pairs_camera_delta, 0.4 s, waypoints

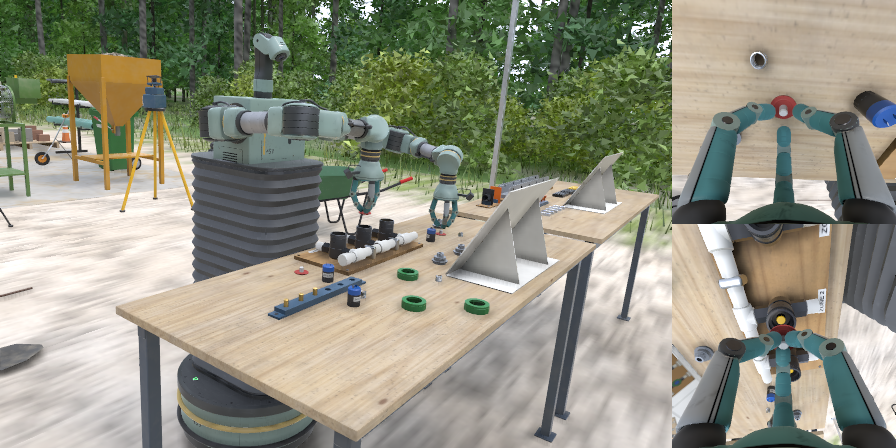R 90 -50 1638, -8 96 28, -23 -29 93, 6, tips 0 -12 146, 10 4 146, -10 4 146. L 391 -2 1940, -6 97 24, -7 24 -97, 24, tips 0 20 147, 18 -10 147, -17 -10 147. Base. Camera 484, 6 -97 -24

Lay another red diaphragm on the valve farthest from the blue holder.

R: position x=-1 y=+36 z=+7 grip=-6 thumb thumb_x=+0 thumb_y=+10 thumb_z=-5 index index_x=-13 index_y=-7 index_z=-8 middle middle_x=+15 middle_y=-9 middle_z=-10 | L: position x=-3 y=+20 z=+7 grip=-7 thumb thumb_x=+0 thumb_y=-5 thumb_z=+0 index index_x=-4 index_y=+2 index_z=+0 middle middle_x=+4 middle_y=+2 middle_z=+0 | base forward=+0 left=+0 turn_left=+0.0
